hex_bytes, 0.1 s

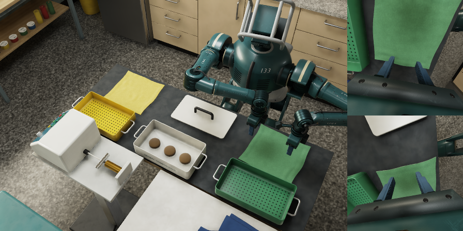R 309 1310 971, 0 100 0, 58 0 81, 56. L 462 1311 857, 0 100 0, 59 0 81, 56. Base. Camera 1420, -4 77 63, 100 6 0

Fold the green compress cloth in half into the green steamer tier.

8008008008008008007DA8008008008008008007D580C874800
